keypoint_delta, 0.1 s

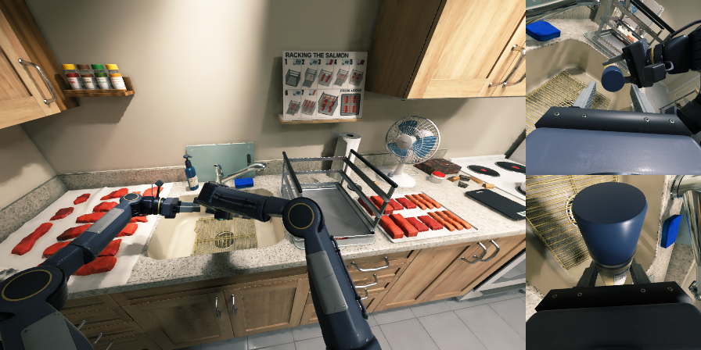R -143 550 574, 13 83 54, 0 -55 84, 54. L -270 496 539, 92 28 26, 36 -43 -83, 63. Base. Head -8 32. Camera 808, 0 53 85, 100 0 0

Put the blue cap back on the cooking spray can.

R512486471495493515513497496 L500500500 B500500500
